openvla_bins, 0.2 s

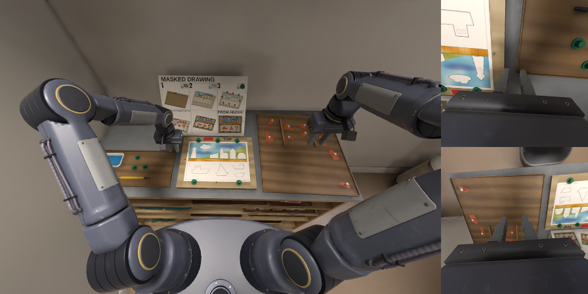R 328 -18 611, 0 56 83, -100 0 0, 30. L -219 10 837, 0 56 83, -100 -2 1, 22. Base. Head 0 56. Camera 769, 0 -56 -83

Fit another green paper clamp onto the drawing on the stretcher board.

128 128 128 128 128 128 70 93 141 122 128 128 128 50 128 128 128 128 128
